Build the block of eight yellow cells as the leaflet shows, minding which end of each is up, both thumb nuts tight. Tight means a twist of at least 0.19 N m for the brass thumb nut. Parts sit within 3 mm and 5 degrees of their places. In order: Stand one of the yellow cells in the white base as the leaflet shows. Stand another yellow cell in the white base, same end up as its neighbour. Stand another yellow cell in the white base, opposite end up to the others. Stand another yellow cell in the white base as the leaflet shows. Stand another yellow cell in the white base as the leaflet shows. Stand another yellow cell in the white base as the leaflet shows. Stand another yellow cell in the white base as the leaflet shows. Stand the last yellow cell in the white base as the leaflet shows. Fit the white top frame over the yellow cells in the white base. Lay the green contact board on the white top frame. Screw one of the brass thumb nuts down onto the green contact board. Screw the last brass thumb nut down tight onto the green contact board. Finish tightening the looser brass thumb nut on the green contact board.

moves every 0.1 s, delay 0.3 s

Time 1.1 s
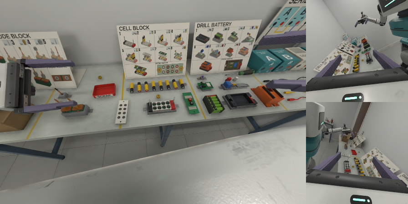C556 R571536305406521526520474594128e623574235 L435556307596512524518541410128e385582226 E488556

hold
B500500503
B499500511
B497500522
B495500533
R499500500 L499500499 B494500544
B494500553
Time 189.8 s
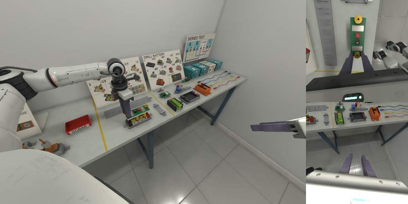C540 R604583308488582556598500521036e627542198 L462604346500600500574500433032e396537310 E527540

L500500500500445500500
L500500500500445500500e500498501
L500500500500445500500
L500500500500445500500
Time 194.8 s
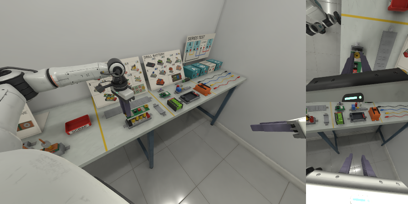C540 R604583308488582556598500521036e627542198 L462604346500600500437500578023e396537310 E527540

hold
L500500500500500500510
L500500500500500500508
hold
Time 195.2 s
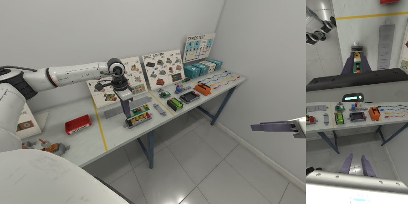C540 R604583308488582556598500521036e627542198 L462604346500600500441500581023e396537310 E527540

hold
L500500500500496500500
L500500500500477500500
L500500500500456500500
L500500500500447500500
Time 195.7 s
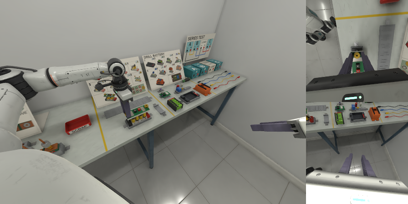C540 R604583308488582556598500521036e627542198 L462604346500600500441500581033e396537310 E527540

L499500500500445500500
L500500500500445500500e500498501
L500500500500445500500
L500500500500445500500
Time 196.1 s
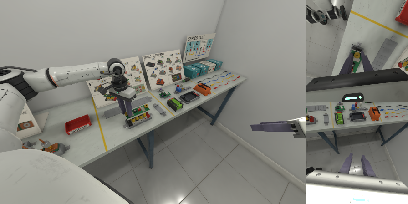C540 R604583308488582556598500521036e627542198 L463604346500600500408500538031e396537310 E527540

L500500500500445500500
L500500500500446500500
L500500500500446500500e499498500
L500500500500445500500
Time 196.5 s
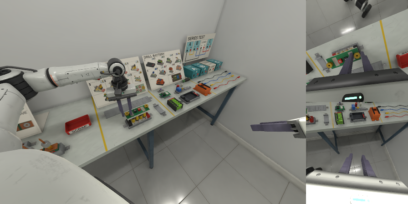C540 R604583308488582556598500521036e627542198 L462604346500600500414500448031e396537310 E527540

L500500500500445500500
L500501500500445500500
L500500500500445500500
L500500500500445500500e499498500
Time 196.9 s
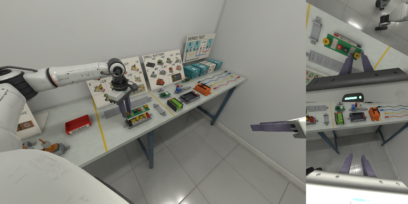C540 R604583309488582556598500521036e627542198 L462604346500600500470500405031e396537310 E527540

L500500500500445500500
L500499500501445500500
L500500500500445500500
L500500500500446500500
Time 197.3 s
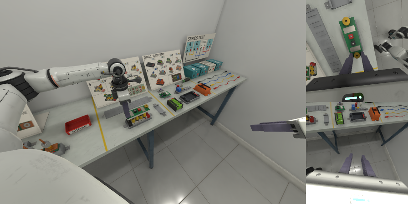C540 R604583308488582556598500521036e627542198 L462604345500600499550500413031e396537310 E527540

L500500500500446500500e499498500
L500500500500445500500
L500500500500445500500
L500500500500445500500
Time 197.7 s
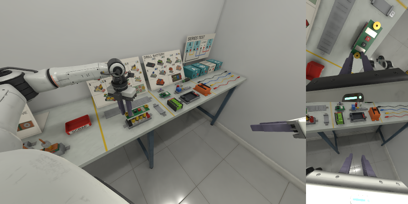C540 R604583308488582556598500521036e627542198 L462604345500600500599500488031e396537310 E527540

L500500500500445500500
L500500500500445500500e500498501
L500500500500445500500
L500500500500445500500
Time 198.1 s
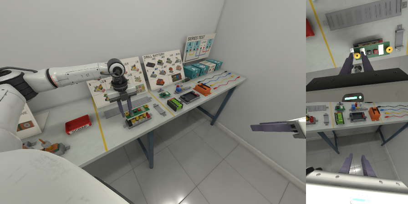C540 R604583308488582556598500521036e627542198 L462604345500600500576500565031e396538310 E527540

L500500500500449500500
L500500500500469500500
L500500500499489500500
hold
